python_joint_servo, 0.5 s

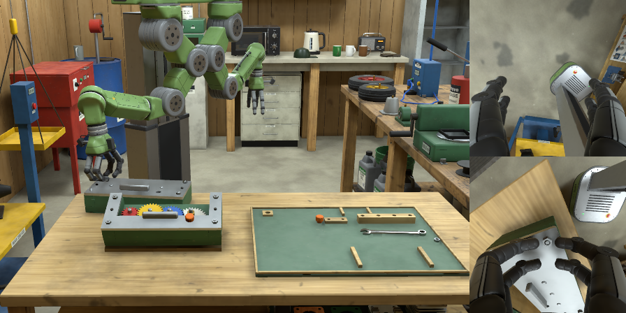R joints 98 -51 82 75 135 137 -63, 69 -483 930, 12 1 -99, -9 100 0, 21, tips 18 -19 130, 18 18 131, -18 18 130, -18 -18 130. L joints 92 -50 79 89 71 -160 109, 69 468 978, 0 0 -100, 66 -76 0, 126, tips 18 74 147, 18 -74 147, -18 -74 147, -18 74 147. Torso joints 774. Base. Camera 1211 -1559 1498, -50 81 -31, 85 53 0
right.servo_j([1.714, -0.890, 1.433, 1.310, 2.355, 2.399, -1.106])
right.gripper.move(0.021)
right.move_thumb(0.018, -0.019, 0.130)
right.move_index(0.018, 0.018, 0.131)
right.move_middle(-0.018, 0.018, 0.130)
right.move_ring(-0.018, -0.018, 0.130)
left.servo_j([1.608, -0.881, 1.379, 1.546, 1.231, -2.795, 1.911])
left.gripper.move(0.126)
left.move_thumb(0.018, 0.074, 0.147)
left.move_index(0.018, -0.074, 0.147)
left.move_middle(-0.018, -0.074, 0.147)
left.move_ring(-0.018, 0.074, 0.147)
torso.move(0.774)
base.move(0.000, 0.000, 0.000)

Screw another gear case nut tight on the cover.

right.servo_j([1.693, -0.909, 1.529, 1.188, 2.215, 2.488, -2.155])
right.gripper.move(0.009)
right.move_thumb(0.018, -0.013, 0.130)
right.move_index(0.018, 0.013, 0.130)
right.move_middle(-0.018, 0.013, 0.130)
right.move_ring(-0.018, -0.012, 0.130)
left.servo_j([1.608, -0.862, 1.350, 1.563, 1.259, -2.825, 1.938])
torso.move(0.775)
